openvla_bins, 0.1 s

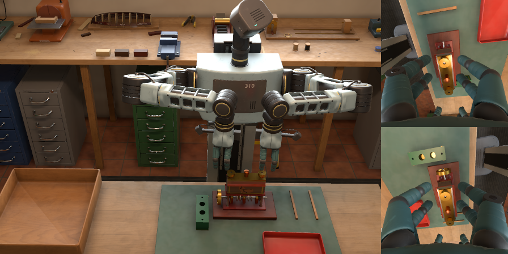R 105 108 1453, 0 81 59, 17 -58 80, 43, tips 19 -29 132, 19 30 131, -19 30 131, -19 -30 131. L 254 112 1446, 0 81 59, -16 58 -80, 43, tips 19 29 131, 19 -30 131, -19 -30 131, -19 30 131. Base. Camera 2026, 0 -81 -59

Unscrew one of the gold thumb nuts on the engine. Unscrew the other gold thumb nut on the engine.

131 131 133 128 157 149 43 128 133 125 128 118 124 128 118 124 128 138 124 128 134 129 127 157 149 44 128 123 126 128 137 125 128 137 125 128 119 125 128 128 128
